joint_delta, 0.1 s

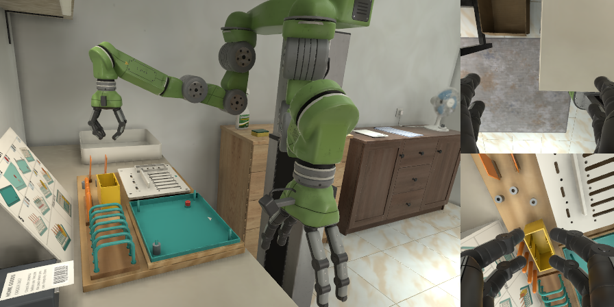R joints 0 4 89 21 118 151 -45, 553 -197 1014, 0 1 -100, -95 31 0, 28, tips 19 -22 147, 18 22 147, -18 22 146, -18 -22 146. L joints 55 -7 82 39 63 -152 99, 339 560 963, 0 0 -100, 0 -100 0, 126, tips 18 74 147, 18 -74 147, -18 -74 147, -18 74 147. Torso joints 713. Base. Camera 653 882 1274, -45 -85 -28, -89 45 7

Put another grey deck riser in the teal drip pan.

R515473425569553424513501t500500500i500500500m500500500r500500500 L500501499500499500500500 B500500500
